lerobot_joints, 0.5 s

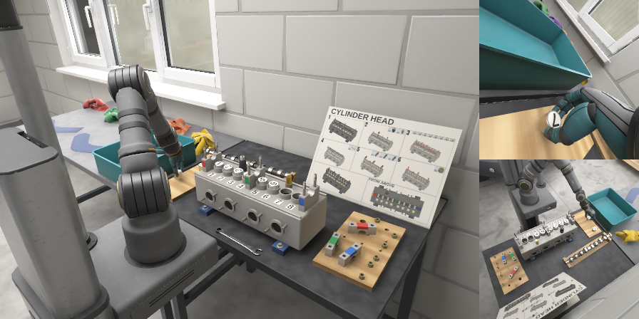R joints -59 34 -15 110 -11 1 24, 406 351 831, 0 0 -100, 81 58 0, 25, tips 13 19 104, 20 57 105, 5 56 105. Torso joints 522. Base. Camera -276 -609 1433, 66 61 -44, 66 -75 -5
{"j1.pos": -59.1, "j2.pos": 33.7, "j3.pos": -14.8, "j4.pos": 109.7, "j5.pos": -10.6, "j6.pos": 1.3, "j7.pos": 24.1, "grip.pos": 32, "thumb_x.pos": 12.6, "thumb_y.pos": 18.9, "thumb_z.pos": 104.3, "index_x.pos": 20.0, "index_y.pos": 57.5, "index_z.pos": 105.2, "middle_x.pos": 5.4, "middle_y.pos": 56.4, "middle_z.pos": 104.9, "t1.pos": 522.1, "forward.pos": 0.0, "left.pos": 0.0, "turn_left.pos": 0.0}

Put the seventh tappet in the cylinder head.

{"j1.pos": -68.1, "j2.pos": 18.9, "j3.pos": -22.9, "j4.pos": 106.7, "j5.pos": -13.1, "j6.pos": 21.2, "j7.pos": 30.6, "grip.pos": 13, "thumb_x.pos": 13.6, "thumb_y.pos": 35.7, "thumb_z.pos": 100.3, "index_x.pos": 19.0, "index_y.pos": 48.3, "index_z.pos": 103.1, "middle_x.pos": 4.6, "middle_y.pos": 49.3, "middle_z.pos": 102.9, "t1.pos": 522.1, "forward.pos": 0.0, "left.pos": 0.0, "turn_left.pos": 0.0}
